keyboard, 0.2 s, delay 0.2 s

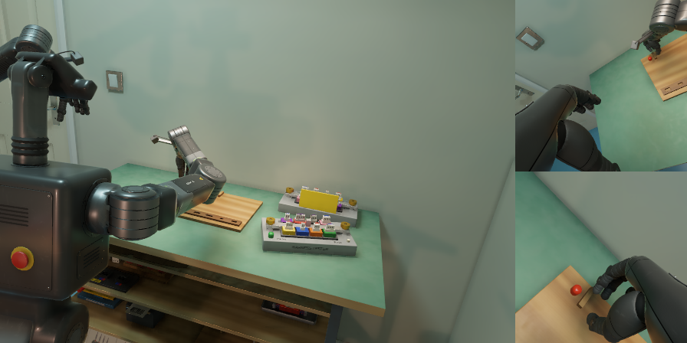R -262 528 1329, 0 100 -1, 9 1 100, 27, tips 15 26 124, 24 68 125, 6 68 125, -10 40 66, -21 40 59. L -532 238 1028, 0 100 0, -14 0 -99, 96, tips 15 12 123, 21 -106 124, 4 -106 125, -13 -107 122, -28 -104 102. Base. Camera 598, 3 34 94, 100 -9 0

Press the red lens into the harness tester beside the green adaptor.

R> a2 f5 w2 e1 x1
